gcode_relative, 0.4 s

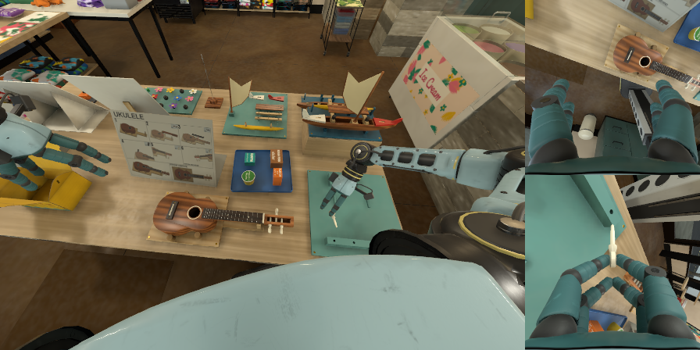R 283 -308 896, -39 50 -77, -40 66 63, 3, tips 18 -9 131, 19 10 132, -19 6 131, -19 -6 130. L 423 329 1183, 0 0 -100, 0 -100 0, 112, tips 19 66 131, 19 -66 131, -19 -66 131, -19 66 131. Base. Head -15 58. Camera 119 -18 1496, 51 -14 -85, -26 -97 0

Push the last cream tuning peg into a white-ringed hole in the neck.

T1 G91 G1 X64.0 Y68.6 Z-23.6 A-15.7 B15.8 C-20.4 S0.0
T2 G91 G1 X0.1 Y0.6 Z-0.2
